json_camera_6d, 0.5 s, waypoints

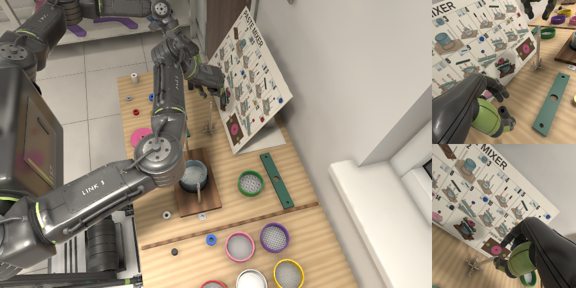R -17 -155 947, 2 52 85, 96 -24 12, 11, tips 15 28 124, 15 65 125, 6 43 74, -10 40 66, -22 39 60. L -111 -262 1128, -11 80 59, -96 -24 15, 37, tips 15 -21 124, 24 -73 125, 6 -73 125, -10 -40 66, -21 -40 59. Base. Camera 916, 2 -53 -85
{"right": {"position": [-0.017, -0.155, 0.947], "rotation": [-0.269, -0.819, 0.508, 0.963, -0.241, 0.121], "gripper": 0.011, "thumb": [0.015, 0.028, 0.124], "index": [0.015, 0.065, 0.125], "middle": [0.006, 0.043, 0.074], "ring": [-0.010, 0.040, 0.066], "little": [-0.022, 0.039, 0.060]}, "left": {"position": [-0.111, -0.262, 1.128], "rotation": [-0.255, 0.548, -0.797, -0.961, -0.235, 0.146], "gripper": 0.037, "thumb": [0.015, -0.021, 0.124], "index": [0.024, -0.073, 0.125], "middle": [0.006, -0.073, 0.125], "ring": [-0.010, -0.040, 0.066], "little": [-0.021, -0.040, 0.059]}, "base": [0.000, 0.000, 0.000]}

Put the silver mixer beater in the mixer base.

{"right": {"position": [-0.017, -0.155, 0.947], "rotation": [-0.269, -0.818, 0.508, 0.963, -0.241, 0.121], "gripper": 0.010, "thumb": [0.015, 0.028, 0.124], "index": [0.015, 0.066, 0.126], "middle": [0.006, 0.043, 0.074], "ring": [-0.010, 0.040, 0.066], "little": [-0.021, 0.039, 0.059]}, "left": {"position": [-0.097, -0.273, 1.138], "rotation": [-0.237, 0.571, -0.786, -0.968, -0.211, 0.138], "gripper": 0.038, "thumb": [0.014, -0.021, 0.124], "index": [0.024, -0.073, 0.125], "middle": [0.006, -0.073, 0.126], "ring": [-0.010, -0.040, 0.066], "little": [-0.021, -0.040, 0.059]}, "base": [0.000, 0.000, 0.000]}
